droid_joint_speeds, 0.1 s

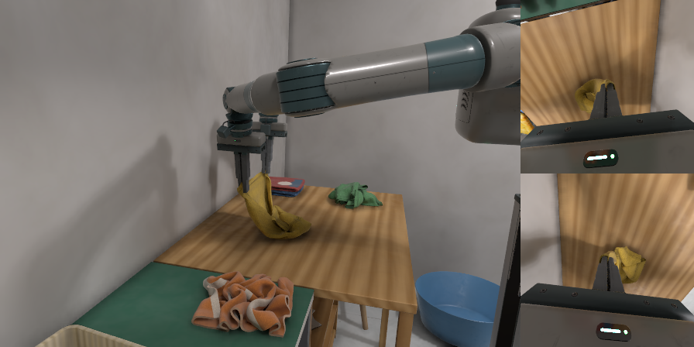R joints 78 28 -87 78 -96 81 -43, 701 -147 935, 0 11 -99, -100 -4 0, 3. L joints 80 25 -90 78 -92 76 -40, 698 96 937, 0 -17 -98, 100 -5 1, 3. Torso joints 792. Base. Camera 334 1135 1254, 28 -93 -24, -96 -29 1

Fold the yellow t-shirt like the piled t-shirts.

[0.10, 0.09, 0.00, 0.29, 0.02, 0.08, -0.44, 1.00, 0.14, 0.01, -0.04, 0.21, -0.02, 0.15, -0.41, 1.00, 0.000, 0.000, 0.000, 0.00]
